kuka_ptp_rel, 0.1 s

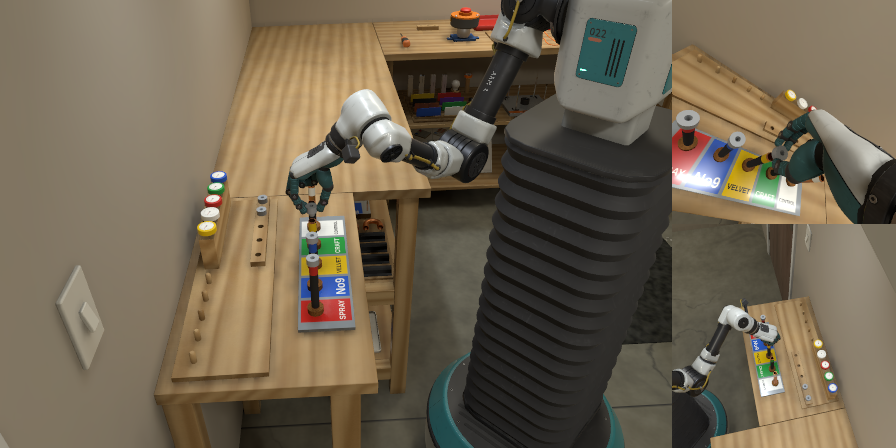R joints 20 7 103 -22 -98 41, 482 -350 169, -1 -3 -100, 63 -77 2, 17, tips 15 30 125, 24 61 126, 7 62 125, -10 41 60, -22 41 54. Torso joints 452. Base. Camera 1108 364 784, -57 -59 -57, -70 71 -3

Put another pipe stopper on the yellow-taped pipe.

GRIP(2.2)
